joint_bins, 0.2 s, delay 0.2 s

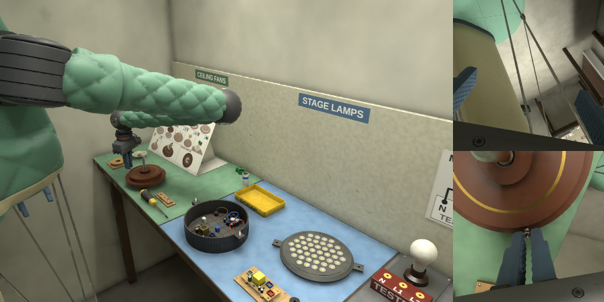R joints 71 19 -102 108 67 -79 -4, 569 109 65, -1 0 -100, -99 -13 1, 8. L joints -43 33 6 132 71 -85 42, 244 278 -8, -16 -65 -74, 51 -70 50, 110. Torso joints 869. Base. Camera -295 -895 679, 79 46 -41, 50 -87 -2

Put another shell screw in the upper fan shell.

126 128 128 125 131 129 125 16 128 128 128 128 128 128 128 255 128 128 128 128
